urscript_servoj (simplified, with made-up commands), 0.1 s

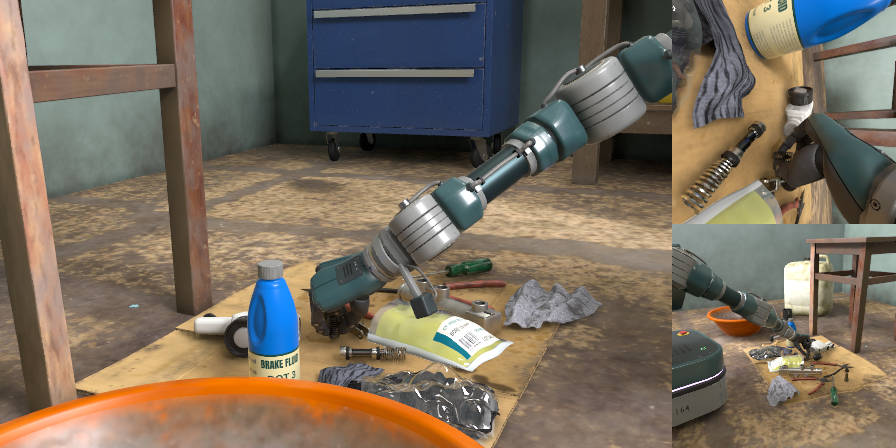R joints 57 -1 -90 33 11 -47 42, 708 -28 26, 22 -54 -81, 93 37 0, 3, tips 15 34 124, 16 59 125, 7 44 66, -10 41 58, -22 41 53. Torso joints 33. Camera 494 936 424, 21 -95 -24, -98 -21 -2
servoj([0.9900, -0.0210, -1.5755, 0.5821, 0.1908, -0.8248, 0.7287])
rq_move(248)
set_thumb([0.015, 0.034, 0.124])
set_index([0.016, 0.059, 0.125])
set_middle([0.007, 0.044, 0.066])
set_ring([-0.010, 0.041, 0.058])
set_little([-0.022, 0.041, 0.053])
set_torso([0.033])

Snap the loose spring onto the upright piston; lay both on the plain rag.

servoj([1.0099, 0.0250, -1.5635, 0.6859, 0.2024, -0.8856, 0.7141])
rq_move(255)
set_thumb([0.017, 0.050, 0.118])
set_index([0.018, 0.044, 0.119])
set_middle([0.007, 0.044, 0.063])
set_ring([-0.010, 0.041, 0.057])
set_little([-0.021, 0.041, 0.051])
